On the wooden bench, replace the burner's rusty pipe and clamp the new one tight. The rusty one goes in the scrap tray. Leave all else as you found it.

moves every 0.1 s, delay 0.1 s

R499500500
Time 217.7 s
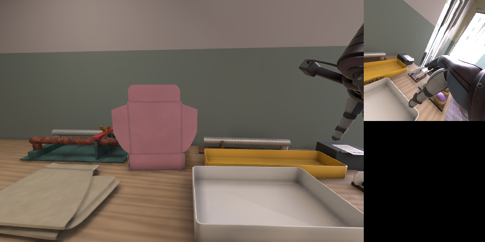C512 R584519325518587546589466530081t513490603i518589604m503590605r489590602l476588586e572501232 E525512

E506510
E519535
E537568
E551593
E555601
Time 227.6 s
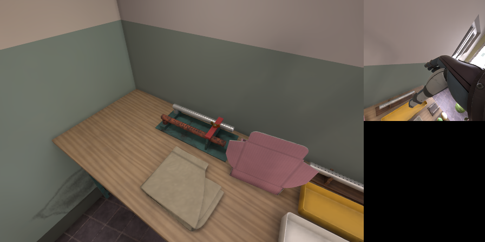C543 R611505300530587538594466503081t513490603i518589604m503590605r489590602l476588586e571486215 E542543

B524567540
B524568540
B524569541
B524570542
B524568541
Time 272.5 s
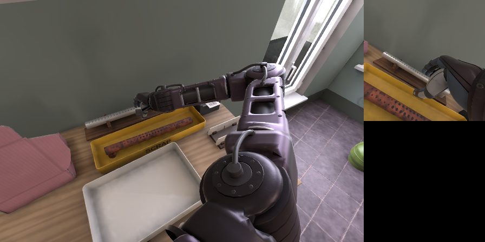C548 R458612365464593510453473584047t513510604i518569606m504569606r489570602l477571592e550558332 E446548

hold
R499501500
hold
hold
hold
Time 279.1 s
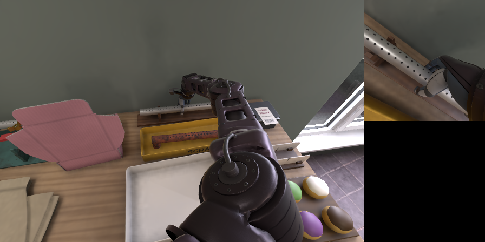C548 R499646399492593465486534593034t513516604i518564606m503562606r489562602l476562592e530572335 E446548

Rt500504500i500494500m500494500r500495500l500495500
Rt500504500i500494500m500494500r500495500l500495500
Rt500504500i500494500m500494500r500495500l501495500
Rt499504500i500494500m500494500r500495500l501500500
Rt499504500i500494500m500494500r500495500
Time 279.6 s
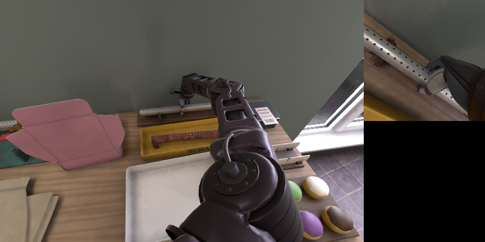C548 R499646399492593465486534593020t513521605i518555606m503552606r489554602l477556592e530572334 E446548

Rt499500500i500494500m500494500r500495500
Rt500499500i500498500m500494500r500495500
Rm500493499r500495500
Rt501510498i499494498m500498498r500493500
Rt502518495i499490497m501498498l500499500
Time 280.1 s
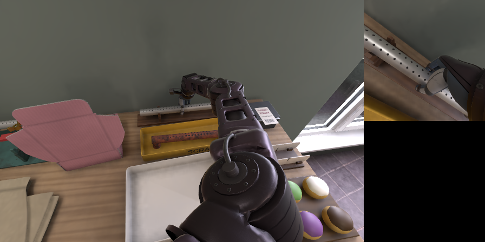C548 R499646399492593465486534593015t512520605i518552606m503544606r489548603l477557592e530572335 E446548

Rt502524492i499488496m501497497r501496498
Rt502521493r501494497
Rt501518494i500488496m500496498l500499500
Rr501496498
Rr501496498l500499500
R500497498
R500496498
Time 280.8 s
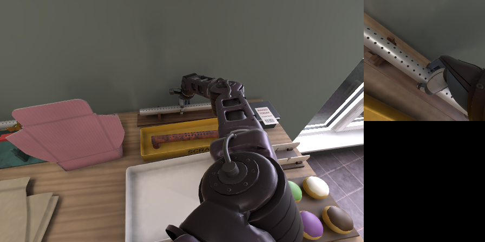C548 R499646399492593465486534593009t513525604i518550605m503544604r490546602l477556592e530572334 E446548

hold
Rm500497499l500498500
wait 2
R500488498e503491502
R500477497
R501464495t500518494l501498499
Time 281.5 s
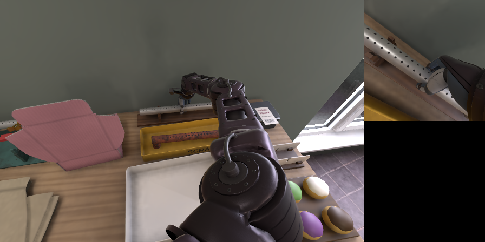C548 R499645399492593465486534593010t513525604i518550605m503544605r490546602l477556592e531571334 E446548

R501454493501500500500
R502448487503500500500
R503448481505500501500
R504449477506500501500
R503451475507500501500
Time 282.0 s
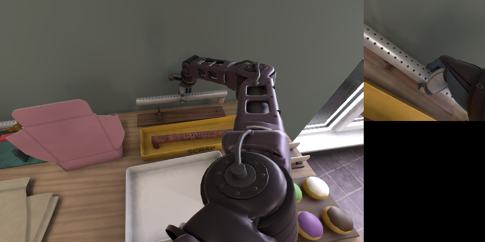C548 R500620393491595470486528595009t513525604i518550605m503544605r490546602l477555591e551555331 E446548

R502451474507500501500
R503452474507500501500
R503451475507500501500
R503453476506500501500
R502461480505499501500
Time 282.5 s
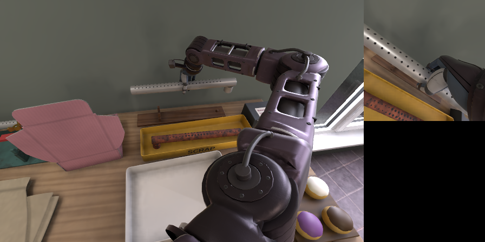C548 R501598382489598482486516598009t513525604i518550605m503544605r490546602l477555591e563548325 E446548

R501471484504499500500e510499493
R500484491
hold
R499498499m500498499l500499500
R499498499500500500500
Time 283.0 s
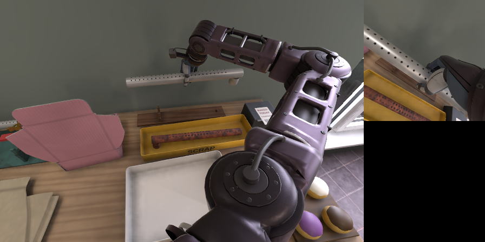C548 R502586376488599488486510598009t513525604i518550605m503544605r490546602l477555591e568546321 E446548

hold
hold
hold
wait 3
R498499499
hold
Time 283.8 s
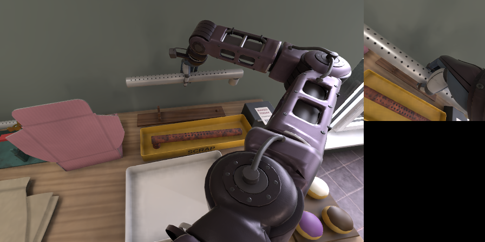C548 R502586376488599488486510598010t513525604i518550605m503544605r490546602l477556592e568546321 E446548

hold
hold
Rt499517495m501499500l501499500
hold
hold
R500496498
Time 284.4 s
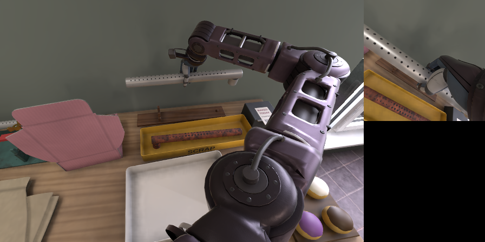C548 R502587376488599488486510598010t512525604i518550605m504545605r490546602l477556592e567546321 E446548

R500491498e500493500
R499484498e500485500
R499477498e499479500
R499473498e499480501
R500472499e499481501
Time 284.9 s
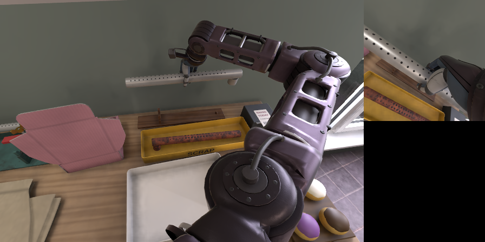C548 R502586376488599488486510598010t512525604i518550605m504545605r490546602l477556592e567545321 E446548

R499476499t501518495r501495497e500480500
R499478499e500479500
R500478498e500479500
R500477498t501518494r500496498e500480500
R499478498e500480500
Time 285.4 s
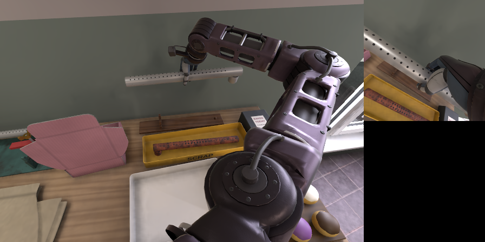C548 R502585376488599488486510598010t512525604i519550605m504545605r490546601l477556592e567546321 E446548

R499479498e500480500
R499479499e500480500
R500478499e500480500
R500478498e500480500
R500481498e500481500
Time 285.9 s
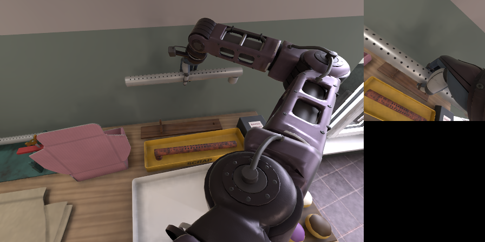C548 R502585376488599488486510598010t512525604i519550605m504545605r490546602l477556592e567545321 E446548

R499487498e500483500
hold
hold
R500497499
hold
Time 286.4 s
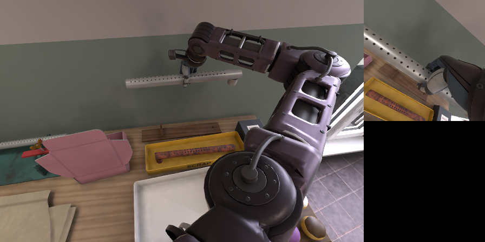C548 R502587376488599488486510598010t512525604i519550605m504545605r490546602l477556592e567546321 E446548

hold
Rt502517495l500499500 B501501500
B503503501
B508506502
B513510502
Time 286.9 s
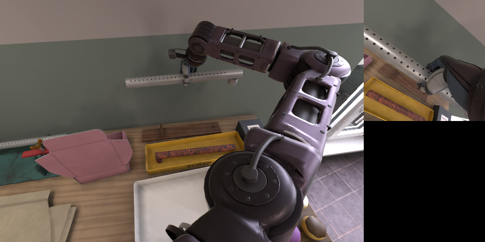C548 R501587376488599488486510598010t513525604i519550605m504545605r490546601l477556592e566546321 E446548

B517515503
B521519504
B526522505
B530525505
B534529506
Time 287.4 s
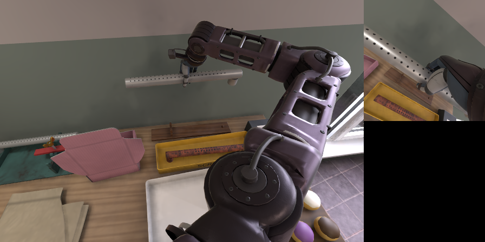C548 R501587376488599488485510598010t513525604i519550605m504545605r490546601l477556592e567546321 E446548

B537532507
B540534508
B543537508
B546539508
B549542509
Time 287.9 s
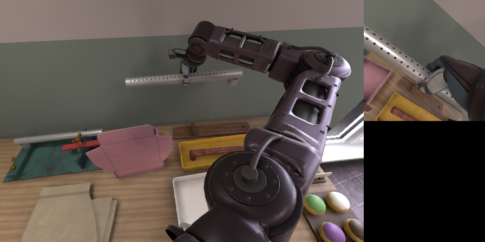C548 R501587376488599488486510598010t513525604i519550605m504545605r490546601l477556592e563546321 E446548

B551544509
B552545509
B553546510
B555548511
B555548510
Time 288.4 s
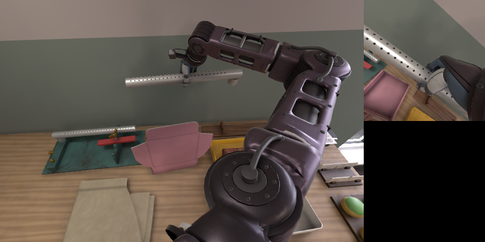C548 R501587376488599488486510598010t513525604i519550605m504545605r490546601l477556592e563546321 E446548

B556548510
B556547510
Rr501497499l501498499 B555547510
B554547510
B552545510
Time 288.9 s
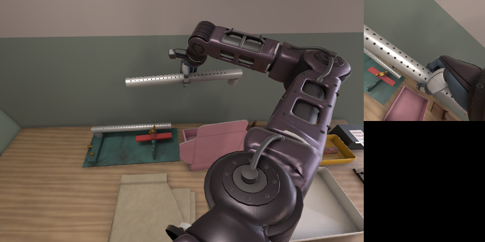C548 R502587376488599488486510598010t513525604i519550605m504545605r490546602l477556591e563546321 E446548

B551544510
B549542509
B547540508
B544537508
B540535507
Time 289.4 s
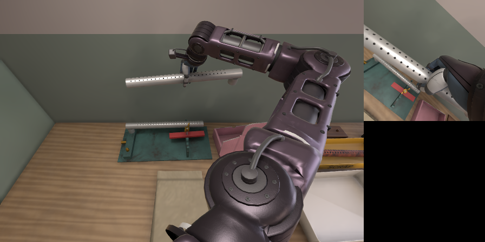C548 R502587376488599488486510598010t513525604i519550605m504545605r490546602l478556591e565546321 E446548

B537532507
B534529506
B530526506
B527523505
B523519504
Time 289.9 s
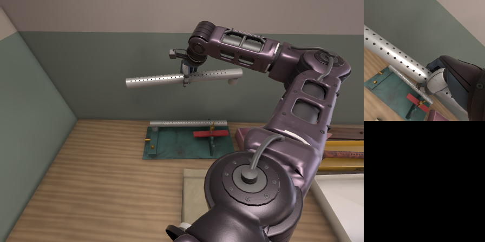C548 R502587376488599488486510598010t513525604i519550605m504545605r490546602l478556591e566546321 E446548

Rm499499499r500496498l500499500 B518515503
B513511502
B509507502
B504504501
hold
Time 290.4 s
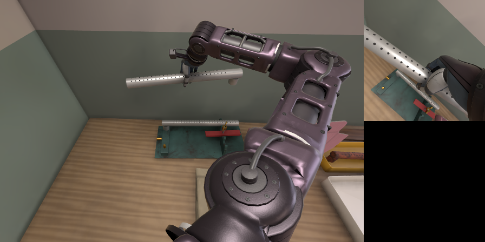C548 R502587376488599488486510598010t513525604i519550605m503545605r490546601l477556591e568546321 E446548

hold
hold
hold
hold
R497506495500495499500
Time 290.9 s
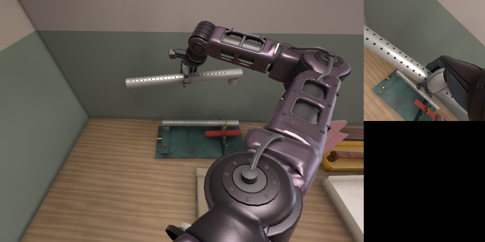C548 R502587376488599488486510598010t513525604i519550605m503545605r490546601l477556591e567546321 E446548

R496515492499490498500
R496523489499486496500
R495527488499484496500
R494529487499482496500
R493530487498482496500
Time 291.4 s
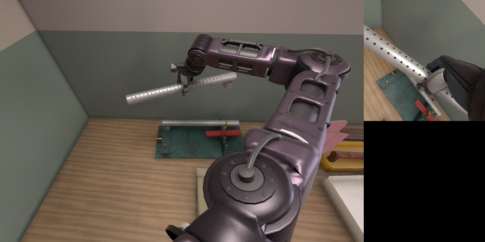C548 R500597373495599485468513594010t513525604i519550605m503545605r490546601l477556591e567546321 E446548

R493529487498482496500
R494529487499482496500
R494529487499482496500
R494529487499482496500
R494529487499482496500
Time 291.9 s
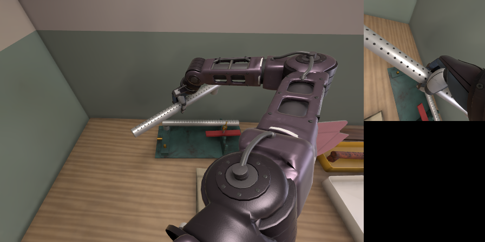C548 R497615366509598482437520575010t513525604i519550605m503545605r490546601l477556591e564549324 E446548

R494527488499482496500
R496522491499482496500
R498516493499482496500
R500509495500482497500
R501506497500482497500t500517495m501500500r500497499l499499500
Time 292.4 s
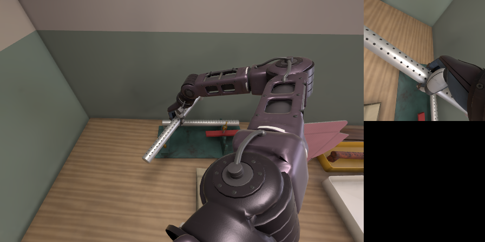C548 R496629361522596485417526550010t513525604i519550605m503545605r490546601l477556591e559553327 E446548

R501504497500482498500
R501504498500481498500
R502504498501481497500
R502505498501482497500
R502505498500482497500r501496498l500498500
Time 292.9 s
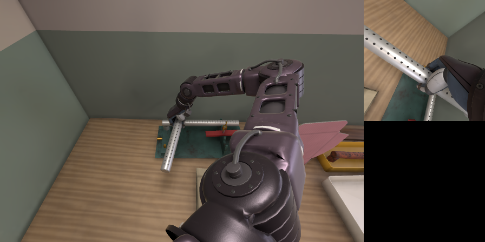C548 R497632361530595494407530519010t513525604i519550605m504545605r490546602l477556591e556555329 E446548

R502504497500482498500
R502504497500481498500
R502505498501481497500
R502505498501482497500
R502505498500482497500
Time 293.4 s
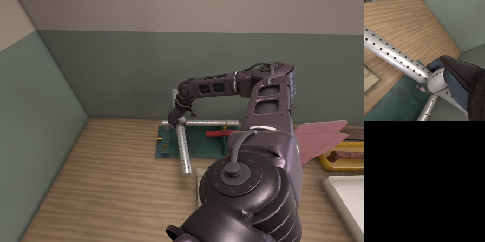C548 R499636361535594505407535486010t513525604i519550605m504545605r490546602l477556592e553557330 E446548

R502504497500482497500r500497499l501497499
R503504498500482498500
R505505498500482498500
R509506499499481498500
R512506501499481499500
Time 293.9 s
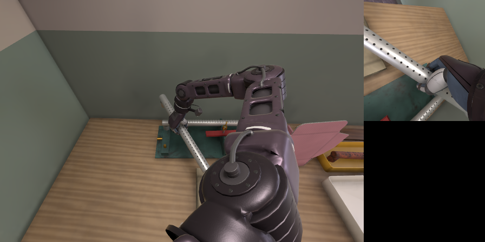C548 R501640361535592515417538459010t513525604i519550605m504545605r490546602l477556591e550560331 E446548

R514506503498482499500
R515506502498482499500t501516495r500496498l500499500e496501502
R515506502498481499500e494501503
R515506502498481499500
R516507502498482499500
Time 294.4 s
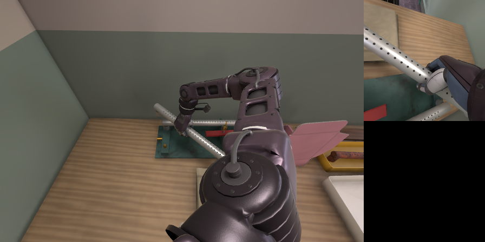C548 R509645364530592524440538430010t513525604i519550605m504545605r489546601l477556591e547561332 E446548

R515506502498482499500
R515506502498481498500
R515506502498481498500
R515506503498482499500
R515506503498482499500
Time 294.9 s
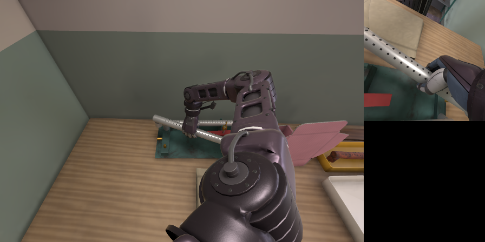C548 R516649366524593528465536413010t513525604i519550605m504545605r489546601l477556591e546564332 E446548

R516507502498482499500
R516512502498482499500
R514518502499484499500
R508523501499489499500
R503523499
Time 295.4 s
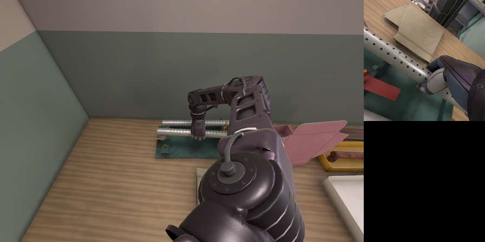C548 R525658368516594532498532405010t512525604i519550605m504545605r489546601l477556591e541570332 E446548

R500514498500499500500
hold
hold
hold
hold
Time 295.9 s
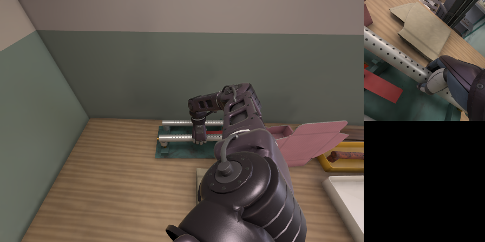C548 R525664368515594531500532405010t513525604i519550605m504545605r489546601l477556591e539573332 E446548

R500497499
hold
hold
R500497498
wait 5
R500502498500500501500t502516495m499500500l501498500
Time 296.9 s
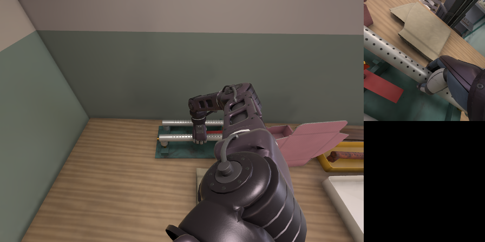C548 R526663369515594531500532405010t513525604i519550605m504545605r489546601l477556591e539573332 E446548

R501507497499501502500
R500508497
R499506498
R500505498i498488495m501496497
R499506498
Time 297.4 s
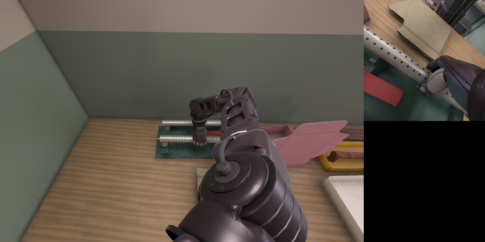C548 R526668368514594530499531405010t513525604i518550605m503545605r489546601l477556592e537577331 E446548

R499506498
R500505498
R500505498
R500505498
R499503498i500489497m500498500r501497499
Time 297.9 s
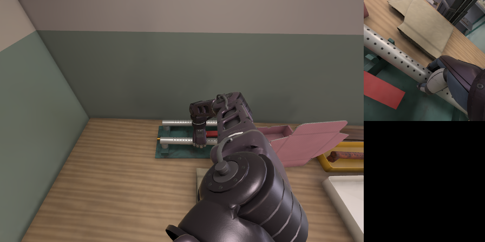C548 R526672368514594530499531405009t513526604i517549604m504544604r489546601l477555592e534580331 E446548

hold
hold
hold
R500499498t501512497i500491497r500497499
Rt500504499i500497499m500499499r500499500l500499500
Rt500499500i500501500m500501500r500501500l500501500
